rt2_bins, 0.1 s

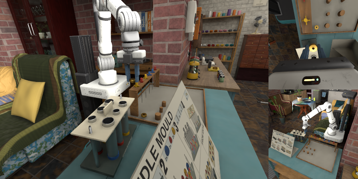R 435 -338 232, 1 1 -100, 100 2 1, 29. Base. Camera 667 -841 416, -38 84 -39, 92 40 -5

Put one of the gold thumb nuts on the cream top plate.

0 120 118 132 129 128 142 254 128 128 128
